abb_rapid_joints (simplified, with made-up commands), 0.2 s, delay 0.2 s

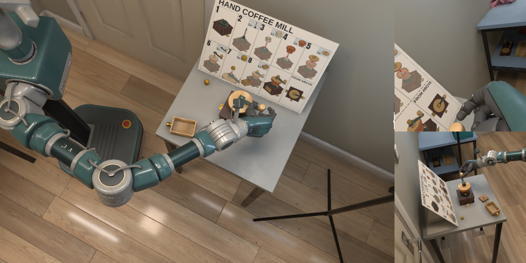R joints 98 29 -111 72 -81 19 -108, 740 14 171, 8 78 -62, 98 -16 -7, 22, tips 15 22 125, 16 73 125, 6 44 69, -10 40 61, -22 40 55. Torso joints 627. Base. Camera 612 -424 1283, -6 28 -96, 99 15 -2
MoveAbsJ [97.9,29.1,-110.8,71.9,-81.2,18.9,-108.4], v10, fine, tool0;
g_MoveTo 21.6;
Set_thumb [15.4,21.9,124.7];
Set_index [15.8,73.0,125.4];
Set_middle [6.4,44.0,68.7];
Set_ring [-10.0,40.3,60.7];
Set_little [-22.1,39.9,54.7];
Set_torso [627.1];
Set_base [0.0,0.0,0.0];

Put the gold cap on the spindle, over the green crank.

MoveAbsJ [103.9,33.7,-115.0,79.2,-87.5,19.2,-98.3], v150, fine, tool0;
g_MoveTo 21.7;
Set_thumb [15.6,21.8,124.7];
Set_index [14.8,71.9,125.4];
Set_middle [6.7,43.8,73.8];
Set_ring [-10.0,40.4,63.9];
Set_little [-21.5,39.2,59.4];
Set_base [0.0,-0.1,0.0];
